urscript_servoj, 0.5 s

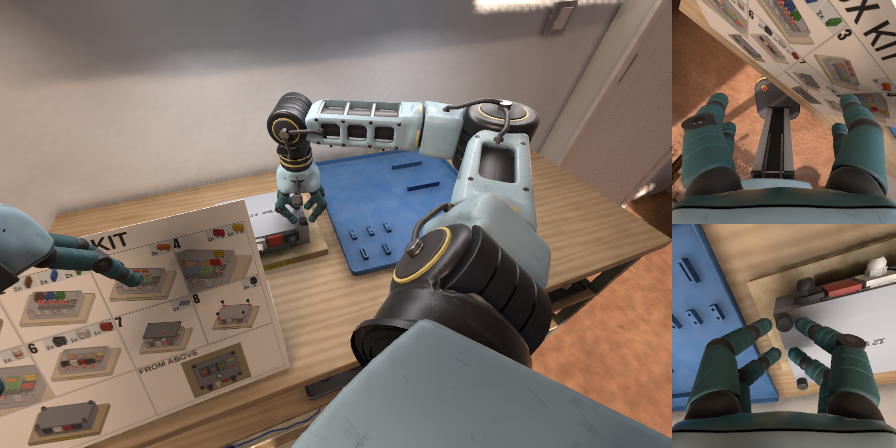R joints 33 90 -34 111 -95 87 165, 405 -447 98, 4 -6 -100, 81 58 0, 23, tips 18 -20 131, 19 19 131, -19 12 128, -19 -11 128. L joints 114 6 -89 84 -66 96 -12, 409 -53 266, 0 0 -100, 0 -100 0, 112, tips 19 66 131, 19 -66 131, -19 -66 131, -19 66 131. Torso joints 691. Base. Head -59 45. Camera 95 -72 544, 36 -60 -71, -86 -51 0
servoj([0.5683, 1.5738, -0.6004, 1.9288, -1.6572, 1.5197, 2.8794]) # right
rq_move(202) # right
set_thumb([0.018, -0.020, 0.131]) # right
set_index([0.019, 0.019, 0.131]) # right
set_middle([-0.019, 0.012, 0.128]) # right
set_ring([-0.019, -0.011, 0.128]) # right
servoj([1.9983, 0.1134, -1.5584, 1.4575, -1.1544, 1.6753, -0.2015]) # left
rq_move(0) # left
set_thumb([0.019, 0.066, 0.131]) # left
set_index([0.019, -0.066, 0.131]) # left
set_middle([-0.019, -0.066, 0.131]) # left
set_ring([-0.019, 0.066, 0.131]) # left
set_torso([0.691])
set_base([0.000, 0.000, 0.0000])
set_head([-1.0308, 0.7864])

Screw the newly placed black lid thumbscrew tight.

servoj([0.5624, 1.5776, -0.5982, 1.9341, -1.6351, 1.4741, 2.2911]) # right
rq_move(189) # right
set_thumb([0.019, -0.023, 0.131]) # right
set_index([0.019, 0.022, 0.131]) # right
set_middle([-0.019, 0.022, 0.131]) # right
set_ring([-0.019, -0.022, 0.131]) # right
set_base([0.000, 0.000, -0.0001])
